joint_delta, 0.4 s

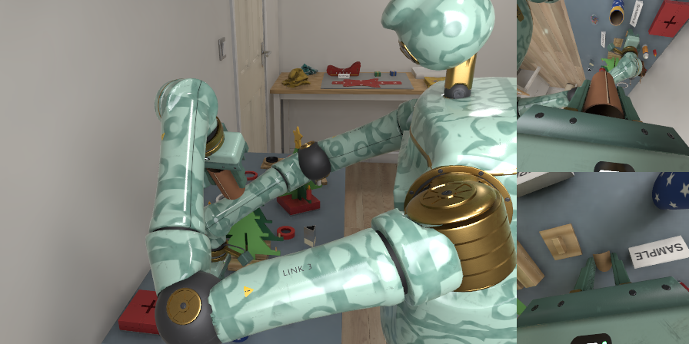R joints 71 10 -89 58 94 -88 70, 539 -75 762, 0 -1 -100, -12 99 -1, 29. L joints 78 27 -43 109 134 -119 27, 439 44 1142, -1 -58 -81, 100 0 -1, 45. Torso joints 324. Base. Camera 126 733 1484, 32 -86 -40, -94 -33 -4

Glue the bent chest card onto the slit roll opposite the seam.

R511509501522510482516498 L500500500500500500500497 B500500500
